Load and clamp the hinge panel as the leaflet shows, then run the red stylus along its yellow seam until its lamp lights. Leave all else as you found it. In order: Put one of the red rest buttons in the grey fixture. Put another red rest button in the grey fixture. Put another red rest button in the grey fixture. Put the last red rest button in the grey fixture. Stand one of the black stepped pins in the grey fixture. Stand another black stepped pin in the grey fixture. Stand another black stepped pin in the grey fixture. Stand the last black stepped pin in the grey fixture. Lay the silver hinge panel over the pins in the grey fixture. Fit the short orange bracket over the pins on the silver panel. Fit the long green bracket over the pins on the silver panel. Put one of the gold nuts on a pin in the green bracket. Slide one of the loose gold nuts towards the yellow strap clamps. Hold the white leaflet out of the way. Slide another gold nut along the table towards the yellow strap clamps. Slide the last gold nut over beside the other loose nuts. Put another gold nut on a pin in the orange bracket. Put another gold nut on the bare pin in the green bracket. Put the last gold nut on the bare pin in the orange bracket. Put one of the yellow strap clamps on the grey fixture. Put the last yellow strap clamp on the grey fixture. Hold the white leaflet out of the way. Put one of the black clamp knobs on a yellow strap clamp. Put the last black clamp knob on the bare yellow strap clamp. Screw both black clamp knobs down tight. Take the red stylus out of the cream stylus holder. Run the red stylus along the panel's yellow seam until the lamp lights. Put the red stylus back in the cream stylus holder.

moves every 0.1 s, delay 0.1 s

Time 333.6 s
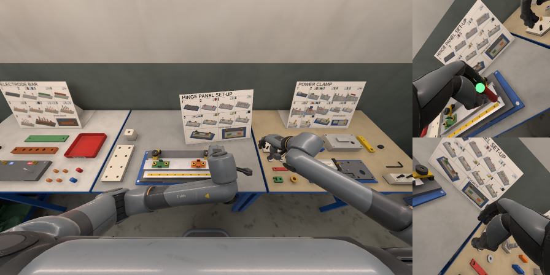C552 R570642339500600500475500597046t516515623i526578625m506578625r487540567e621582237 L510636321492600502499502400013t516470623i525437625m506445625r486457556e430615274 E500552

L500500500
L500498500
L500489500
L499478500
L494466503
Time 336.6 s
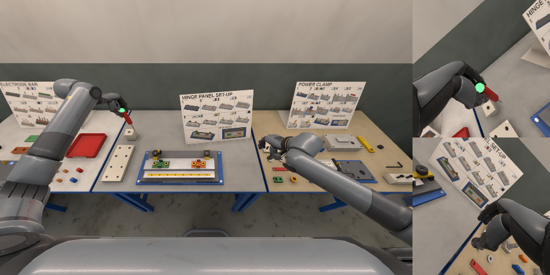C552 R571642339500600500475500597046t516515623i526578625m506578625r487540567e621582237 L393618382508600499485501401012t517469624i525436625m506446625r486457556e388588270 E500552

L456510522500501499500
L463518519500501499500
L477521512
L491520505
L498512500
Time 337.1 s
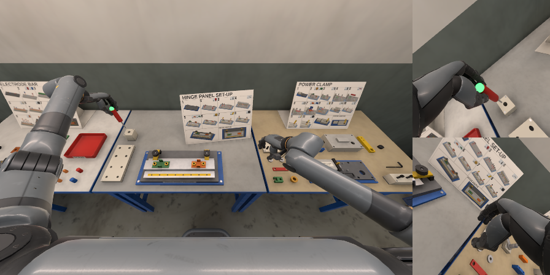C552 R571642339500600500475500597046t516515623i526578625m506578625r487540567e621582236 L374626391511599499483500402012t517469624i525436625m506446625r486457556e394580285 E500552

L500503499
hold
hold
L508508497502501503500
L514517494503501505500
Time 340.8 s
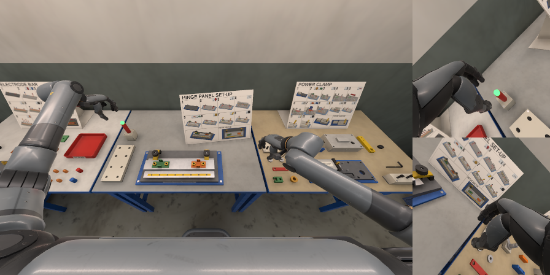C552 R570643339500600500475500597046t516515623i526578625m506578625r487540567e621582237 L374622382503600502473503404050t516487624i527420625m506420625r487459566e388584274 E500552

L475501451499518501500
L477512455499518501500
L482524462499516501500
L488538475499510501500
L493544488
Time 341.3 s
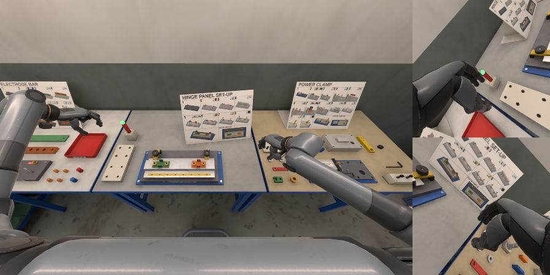C552 R571642339500600500475500597046t516515623i526578625m506578625r487540567e621582237 L362626359500600501444501417050t516487624i527420625m506420625r487459566e380583259 E500552

L498539496
L499527499
L500513499
L500504499
hold
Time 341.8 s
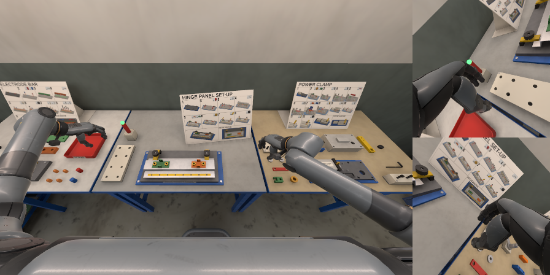C552 R571642339500600500475500597046t516515623i526578625m506578625r487540567e621582237 L360642355500600500442500419050t516487624i527420625m506420625r487459566e383588259 E500552

hold
hold
hold
hold
hold
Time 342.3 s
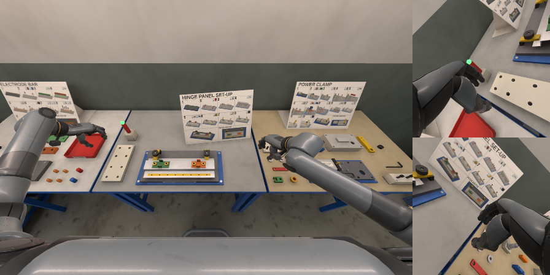C552 R571642339500600500475500597046t516515623i526578625m506578625r487540567e621582237 L360642355500600501442500419050t516487624i527420625m506420625r487459566e383588259 E500552

hold
hold
hold
hold
hold
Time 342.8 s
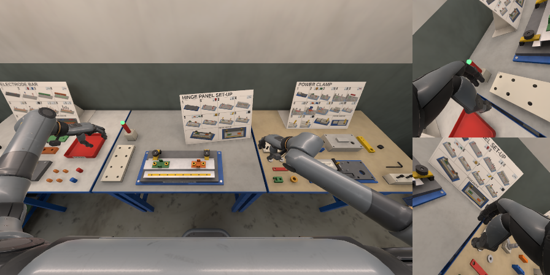C552 R570642339500600500475500597046t516515623i526578625m506578625r487540567e621582237 L360642355500600501442500419050t516487624i527420625m506420625r487459566e383588259 E500552

done
